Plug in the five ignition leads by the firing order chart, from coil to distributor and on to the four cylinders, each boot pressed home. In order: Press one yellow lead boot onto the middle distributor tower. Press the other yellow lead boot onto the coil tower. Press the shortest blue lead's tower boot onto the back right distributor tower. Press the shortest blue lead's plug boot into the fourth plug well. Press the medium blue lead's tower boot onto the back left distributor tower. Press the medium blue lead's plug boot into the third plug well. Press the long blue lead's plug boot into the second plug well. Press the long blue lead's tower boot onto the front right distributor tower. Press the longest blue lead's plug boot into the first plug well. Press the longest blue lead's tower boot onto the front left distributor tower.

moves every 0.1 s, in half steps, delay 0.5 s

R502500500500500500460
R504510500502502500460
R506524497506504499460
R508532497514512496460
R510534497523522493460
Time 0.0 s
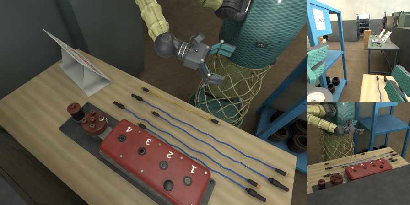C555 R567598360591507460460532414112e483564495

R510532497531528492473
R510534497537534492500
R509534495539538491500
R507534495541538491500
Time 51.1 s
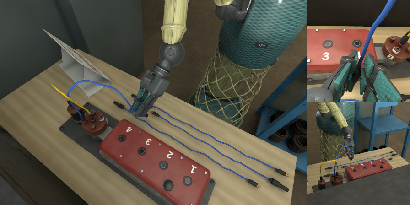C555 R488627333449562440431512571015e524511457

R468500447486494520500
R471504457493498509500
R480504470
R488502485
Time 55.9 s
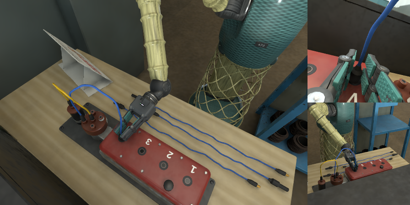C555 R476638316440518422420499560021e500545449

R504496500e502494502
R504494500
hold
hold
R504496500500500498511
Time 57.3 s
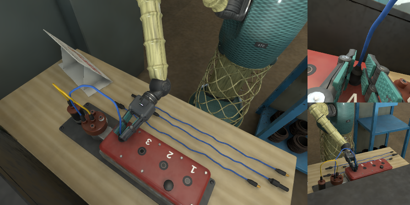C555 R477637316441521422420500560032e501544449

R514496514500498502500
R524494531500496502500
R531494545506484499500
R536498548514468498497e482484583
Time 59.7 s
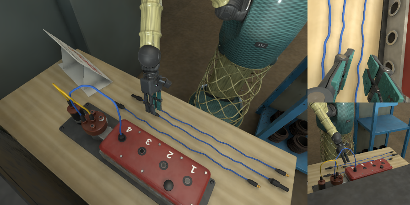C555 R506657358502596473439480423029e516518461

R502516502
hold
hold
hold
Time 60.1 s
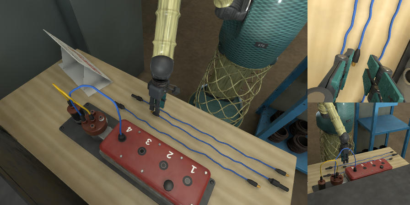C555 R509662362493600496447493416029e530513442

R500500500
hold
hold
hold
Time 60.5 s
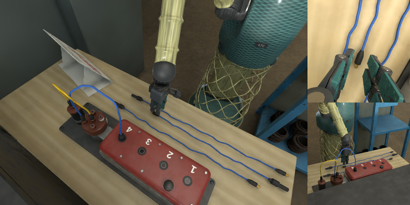C555 R509663362492600498447494416029e532514439

R507516491502502500500e498512484
R514534484502504500500e500522466
R510544485502504500500
R505542491
R502530500
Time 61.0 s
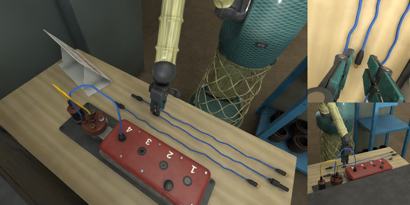C555 R509663362492600498447494416029e532514439

R500518500
R500508500
R500504500
hold
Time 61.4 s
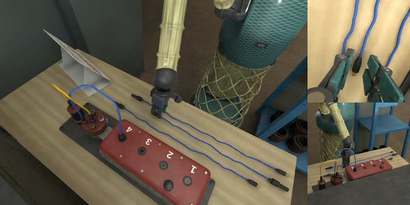C555 R510672359493600499445495417029e532519431

hold
hold
R502500500500500500479
hold
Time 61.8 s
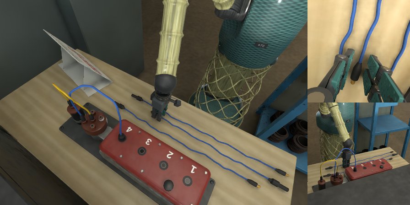C555 R510675359493600499445495417029e532520429

hold
R500498500
hold
hold
hold
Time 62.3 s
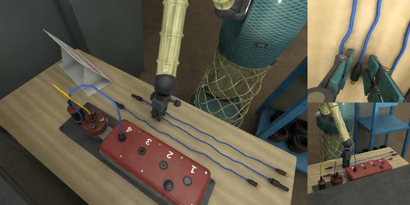C555 R510675359493600499445495417017e532520429

R496484502
R489466507496502500500
R476456515482508500500e479474565
R462454519468512498500e466472591
R454462522457516495500e462476601
R452470522451520496500e462484601
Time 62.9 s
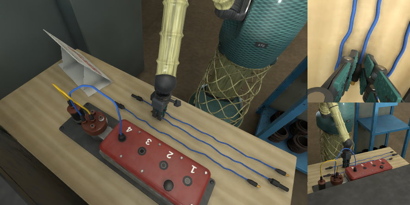C555 R510674359493600499445495417015e532520430

R452476520447524496500
R452474520447524494500
R448474520449526492500
R444476521450526490500
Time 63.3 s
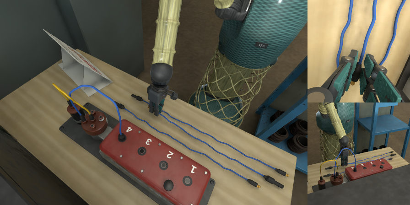C555 R502664363493597479438479425015e526514447

R444476519450528488500
R444474517450530488500e443552595
R443472513452532488500e451554582
R442470507454534487500e455558576
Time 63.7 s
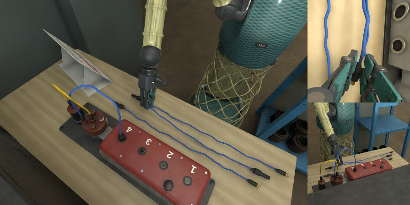C555 R493660367491585448426459446015e516515469

R442466501456536487500e463554559
R444462490456538487500e468548536
R453458475458538487500e474538505
R463456462460540489500e479530478
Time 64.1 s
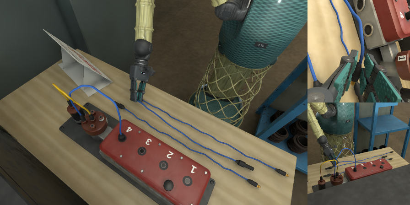C555 R480654371483562424414453480015e503526491

R474458453462542488500e484526452
R484462446464546488500
R489466441467546490500
R491470439469548492500
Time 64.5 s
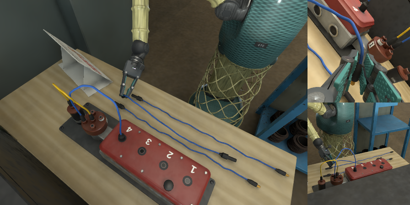C555 R467646369464535414410464523015e496536499

R491474437469550496500e506520378
R490476431473548497500e517516367
R482482416482534498500e520516379
R469484405490522499500e522516395
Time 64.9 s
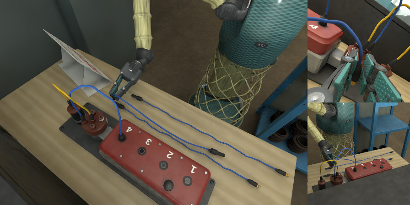C555 R462638359442519421419480555015e493541487

R458492416496510498500e517516423
R456500437e510516450
R467502462
R481502478
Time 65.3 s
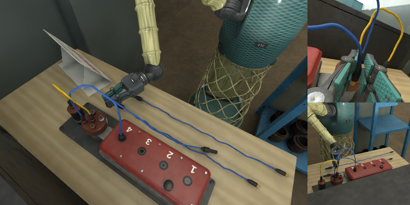C555 R458632343417506445444498583015e495545462

R492500487
hold
hold
R502498498
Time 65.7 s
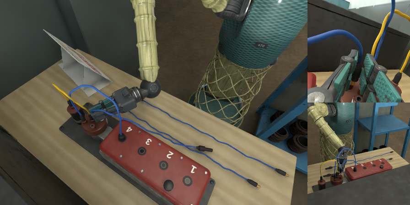C555 R448632330414506449449500586015e498549450

hold
hold
hold
hold
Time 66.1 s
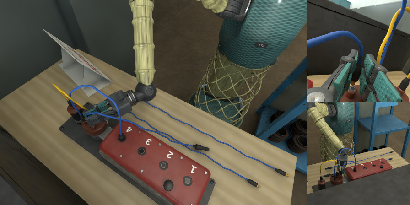C555 R447632328415506448448500585015e498549449

hold
R500502502
R501504506498500502500
R499506508
R499508506498500502500
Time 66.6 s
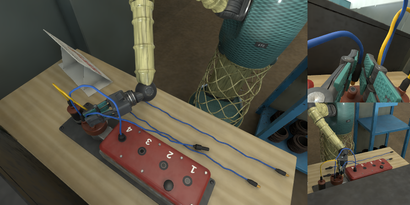C555 R447632328415506448448500585015e498549449

R500508502
R502508500
R502508500
R502508500
R502510500
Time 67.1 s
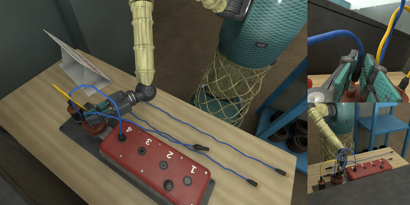C555 R447633329415504448448500585015e497551449

R502512500
R500514500
R500516500
R500514502
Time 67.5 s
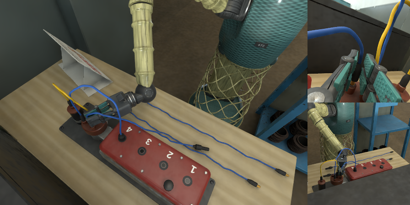C555 R447635329415504448448500585015e497552448

R500518500
R500522500
R500524500
R500522500
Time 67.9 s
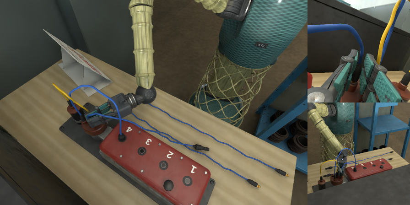C555 R447637329415503448448500585015e497553447

R500522500
hold
hold
R500512500
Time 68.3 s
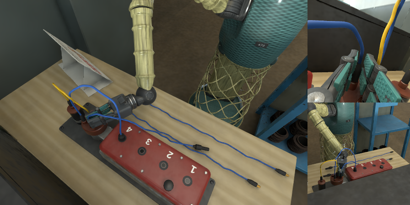C555 R447638329414502448448500586015e497554446

R500502500
R500498500
hold
hold
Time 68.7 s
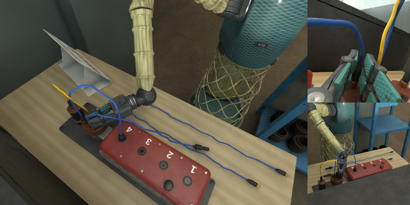C555 R447638329414502448448500586015e497555446

R500496500
R500494500
hold
hold
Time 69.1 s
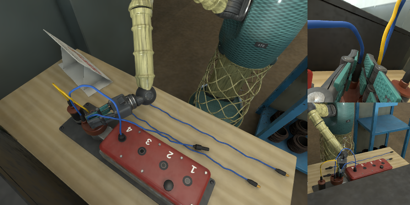C555 R447638329415504448448500585015e496554447

R502494500500500502510
R504496498500500502508
hold
hold
hold
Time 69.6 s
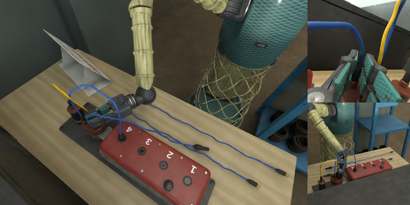C555 R447638329415504448448500585015e496554447

hold
hold
hold
hold
R515498510e504492502
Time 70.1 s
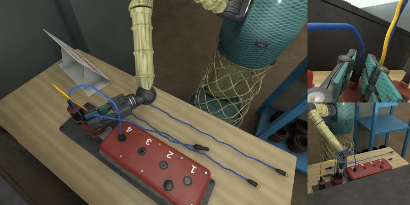C555 R447638328415504448448500585023e497554447

R532496518e505484507
R556490528500500498500e502480518
R572490532500498496512e503478522
R588492530502494484500e500472536
R596496525504490469500e496468555
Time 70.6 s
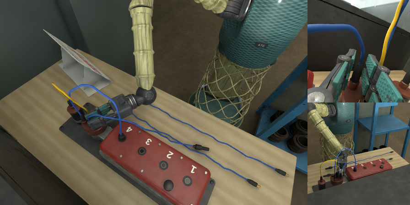C555 R448638329415504448448500585023e497553447

R591498518507486459500e495470563
R586504508511484452500
R586506498514486450500
R588508494516490450500
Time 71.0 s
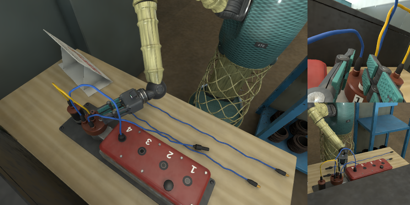C555 R463637336416509446446502584035e497548453

R591510487518494450500
R591510483520496449500
R588514480520500451500
R586514478521504453500e536464462
